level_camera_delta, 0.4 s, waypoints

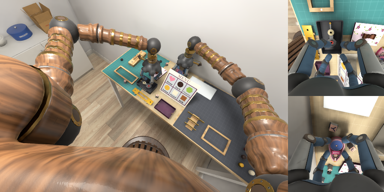R 318 762 649, -4 100 0, -97 -3 -25, 57, tips 0 -35 177, 38 0 177, 1 41 178, -39 -4 177. L 50 687 521, 0 100 0, -7 0 100, 49, tips 0 34 179, 34 0 179, 0 -35 179, -34 0 179. Camera 791, 0 88 47, 100 0 0

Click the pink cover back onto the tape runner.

R500501500500500500504t500497500i503500500m500502500r498500501 L500500500500500500499t500499500i500500500m501500500r500500500
